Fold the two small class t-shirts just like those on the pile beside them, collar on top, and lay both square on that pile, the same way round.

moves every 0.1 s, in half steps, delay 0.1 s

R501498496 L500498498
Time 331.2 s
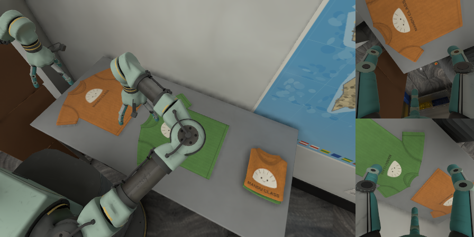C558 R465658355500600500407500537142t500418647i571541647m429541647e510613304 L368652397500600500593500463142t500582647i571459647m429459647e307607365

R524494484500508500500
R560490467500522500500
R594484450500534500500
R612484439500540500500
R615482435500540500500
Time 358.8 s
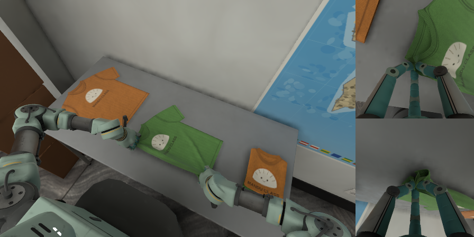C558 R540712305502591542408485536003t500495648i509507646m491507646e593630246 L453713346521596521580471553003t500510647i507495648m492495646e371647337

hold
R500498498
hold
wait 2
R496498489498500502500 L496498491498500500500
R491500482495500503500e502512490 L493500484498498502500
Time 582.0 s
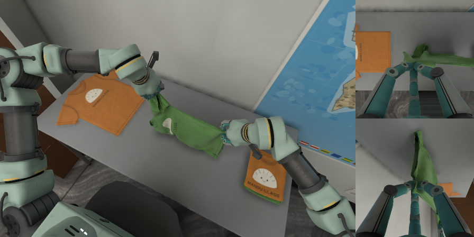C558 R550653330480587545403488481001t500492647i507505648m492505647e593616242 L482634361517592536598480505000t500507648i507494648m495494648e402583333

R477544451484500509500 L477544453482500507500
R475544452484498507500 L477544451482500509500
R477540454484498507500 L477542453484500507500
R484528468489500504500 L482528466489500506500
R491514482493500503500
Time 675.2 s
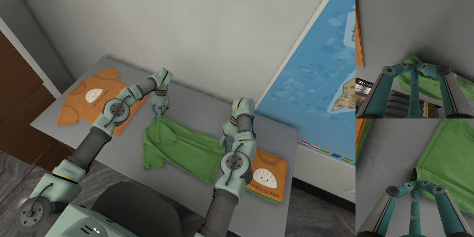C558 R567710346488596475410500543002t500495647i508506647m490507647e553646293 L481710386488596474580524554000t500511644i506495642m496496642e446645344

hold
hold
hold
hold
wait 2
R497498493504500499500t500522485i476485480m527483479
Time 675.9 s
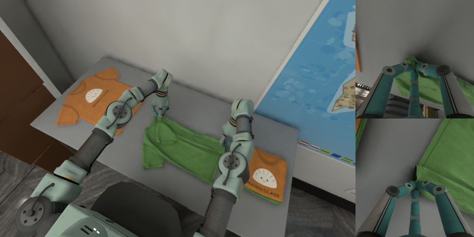C558 R567712347489597476410501543002t500495647i508506647m490507647e551648294 L481712387489596476581523555000t500511644i506495642m496496642e447647343

R499498496509498498500t500506493i490493491m512492490
R500498498513498495500t500486498i508503498m494502498
R500498500513500495500t500481499i514508500m487507500
R500498500513500495500t500479501i516510502m485509502
R502498502513500495500t500488501i511506502m489507502
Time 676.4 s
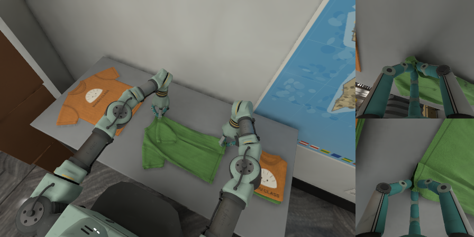C558 R568712348492598482409500542023t500480646i516510645m484509645e559645289 L481712387489596476581523555000t500511644i506495642m496496642e447647343

R504498509516500493500t500496501i504502501m496503501
R507498516518500491500t500501500
R510500522520500492500m501500500
R511500525520500492500t500501500
R511500525520500492500
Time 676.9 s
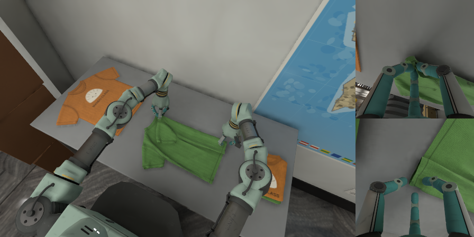C558 R569713352497600494409500542038t500473646i523513647m477514647e564643285 L481712387489596476581523555000t500511644i506495642m496496642e447647343

R512500523520500492500
R510500522520500490500
R509498524520500490500
R511498525520500490500
R510496522518500491500
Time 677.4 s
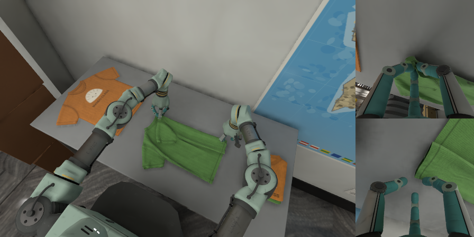C558 R572713358504600509409500542037t500474647i523513647m477514647e568644283 L481712387489596476581523555000t500511644i506495642m496496642e447647343

R507478514
R501454506504500499500
R500434500498500502500
R495428497495500503500
R473436482493496503500
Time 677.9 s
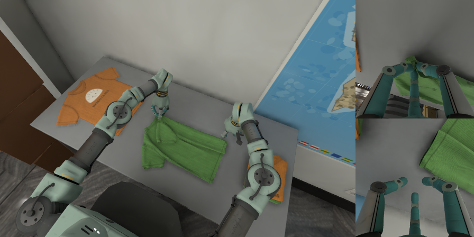C558 R574706361506599514409500542037t500474647i523513647m477514647e568641282 L481712387489596476581523555000t500511644i506495642m496496642e447647343

R449444469496492501500
R425458458496488501500
R415468456496488501500
R410476459496488501500
R407484463496488501500
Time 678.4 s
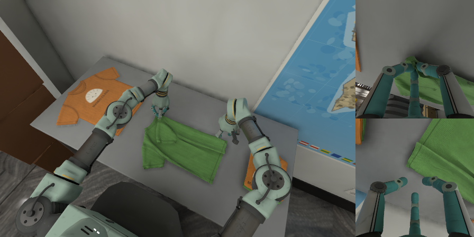C558 R562697355504599511407500536037t500474647i523513647m477514647e570633278 L481712387489596476581523555000t500511644i506495642m496496642e447647343

R407488465496486501500
R405494465496486501500
R405496467496488501500
R404500468496488501500
R404502470496488501500
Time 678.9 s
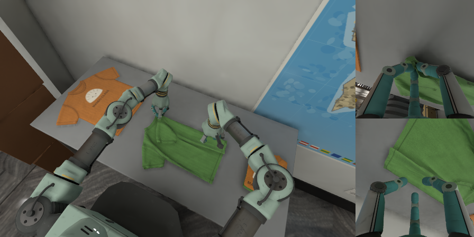C558 R542695348503600509404501527037t500474647i523513647m477514647e570629278 L481712387489596476581523555000t500511644i506495642m496496642e447647343

R404506470493486503500
R406510471495488503500
R406514473495488503500
R405516475496488501500
R405520477496486501500
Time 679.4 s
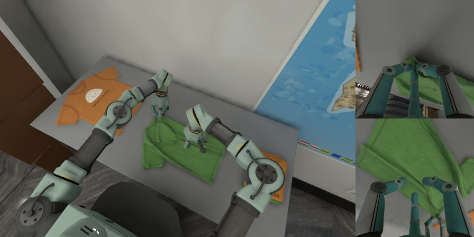C558 R522698342501600506402500519037t500474647i523513647m477514647e565629282 L481712387489596476581523555000t500511644i506495642m496496642e447647343

R407524477496486501500
R408530479496486501500
R410536482496488501500
R413542487496488501500
R422554492496488501500
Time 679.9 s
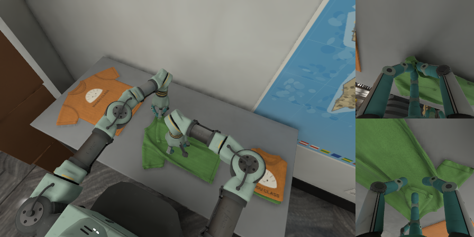C558 R503704338500600502400500509037t500474647i523513647m477514647e556633290 L481712387489596476581523555000t500511644i506495642m496496642e447647343

R433560499496488501500
R455560501
R477548502
R494530499
hold
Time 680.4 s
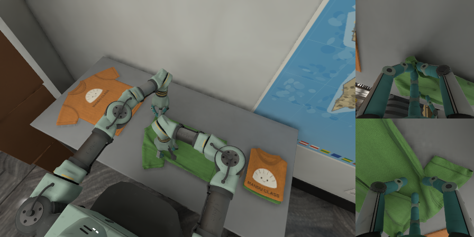C558 R491716337500600500400500503037t500474647i523513647m477514647e546641296 L481712387489596476581523555000t500511644i506495642m496496642e447647343

hold
hold
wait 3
R503496496
hold
hold
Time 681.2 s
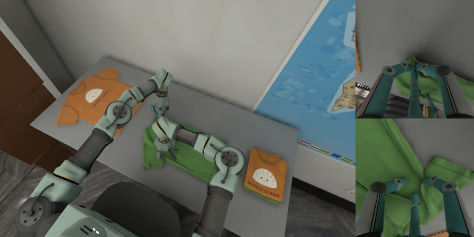C558 R492717337500600500400500503037t500474647i523513647m477514647e546642296 L481712387489596476581523555000t500511644i506495642m496496642e447647343

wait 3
R500500498
hold
R500504498
hold
R498504498
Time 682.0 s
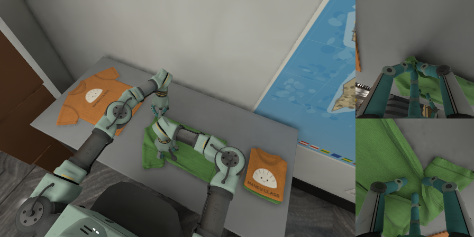C558 R492717337500600500400500503037t500474647i523513647m477514647e547643296 L481712387489596476581523555000t500511644i506495642m496496642e447647343

R498502498
R498504498
R500504498
Rm500499500
R500502498
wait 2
Rm499500500 L499498496502500498500
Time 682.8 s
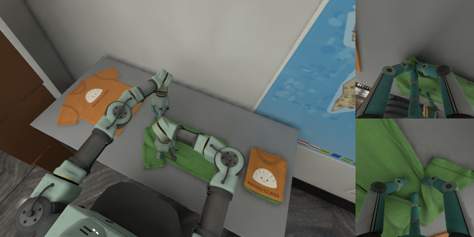C558 R492718337500600500400500503037t500474647i523513646m477513647e546643296 L481712387489596476581523555000t500511644i506495642m496496642e447647343

L500500498504500499500
L502500502507500497500
L501500504509500496500
Ri500501501 L503500507509500494500
L503500507511500494500
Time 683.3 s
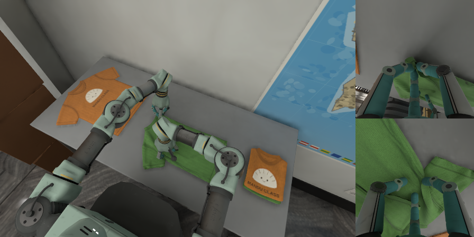C558 R492718337500600500400500503037t500474647i523513646m477513647e546643296 L482713388491597480581519555000t500511644i506495642m496496642e446646344

L505500505511500496500
L505500507511500496500
L505500507509500496500
L502500509509500496500
L503500507509500496500
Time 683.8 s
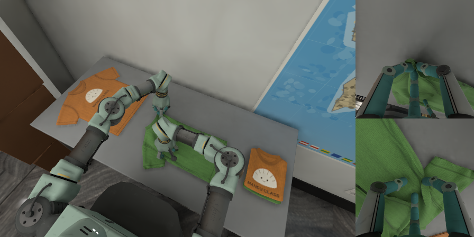C558 R492718337500600500400500503037t500474647i523513646m477513647e546643296 L483713391494599487582513556000t500511644i506495642m496496642e441644345

L505500507509500496500
L505500507509500494500
L505500507509500494500
L504500509511500496500i481512485
L504500509511500496500
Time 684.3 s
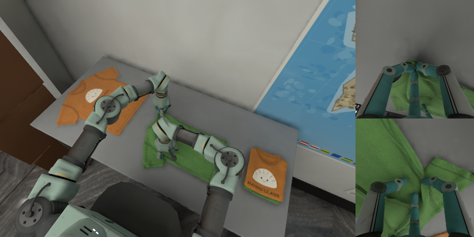C558 R492718337500600500400500503037t500474647i523513646m477513647e546643296 L484714394497600493582506557000t500511644i506495642m496496642e438644346

L506500509511500496500
Rm501500500 L504500509509500496500
L503500505507500497500
hold
Ri501501501m501501500 L498498498
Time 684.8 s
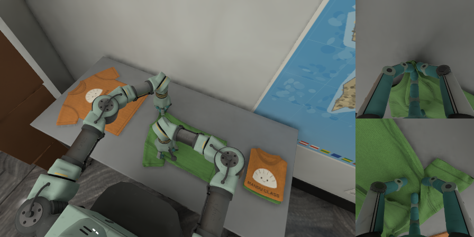C558 R492718337500600500400500503037t500474647i522513646m476513647e546643296 L486715396500600500582500557000t500511644i506495642m495496642e436644347

hold
Rm502501500
Lm518511486
L500496498502500498500t500490494i489507492m510507492
Rm501500500 L500496500505500497500t500505500i505498501m493497501
L502496500t500516502i517491504m481490504
Ri502501501 L502498500505500497500t500518503i520490505m479488505
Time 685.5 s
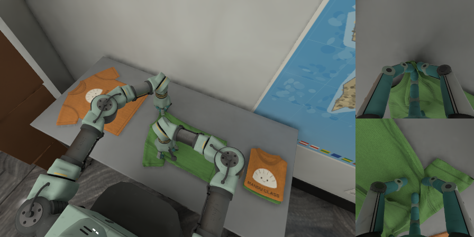C558 R492718337500600500400500503037t500474647i523513647m477514647e546643296 L485715396501600501582499557004t500514644i507495642m493496642e435643347

R501502496 L502498500505500497500t500514502i518491504m483490504
Ri502502501 L502498502507500497500t500505500i508496501m493496501
L504496509511500496500i502499500
Rm500499500 L509494518516500493500t500499500
L512494523520500492500
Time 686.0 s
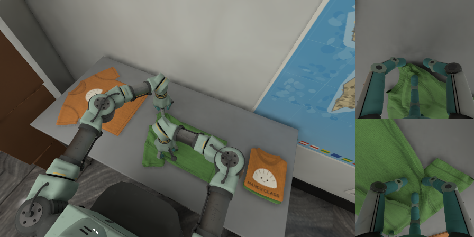C558 R492718337500600500400500503036t500474647i523513647m478514647e547643296 L486715398503600506582494557042t500529646i526485647m475485646e433643348

L513494525520500490500
L513496525520500490500
Rt500499500m499500499 L513496525520500490500
L513496527520500490500
Rm499500500 L515494526520500490500
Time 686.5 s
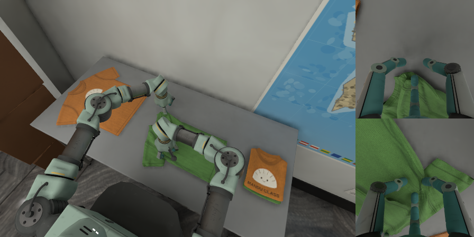C558 R492718337500600500400500503036t500473647i522513647m478513646e547643296 L489714405510597521581480555042t500529647i525485647m475485646e429643349

Ri503502501 L515494527520500490500
L514490523520500492500
L509474516513500495500
L505452507504500499500
L502436502
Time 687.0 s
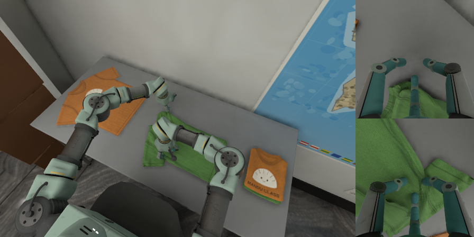C558 R492718337500600500400500503037t500473646i523513646m477513646e547643296 L492712411515593533579468552042t500529647i525485647m475485646e428644349

Rt500500501 L500434498496500501500
L499452496
hold
Ri503501502
Rt500500499
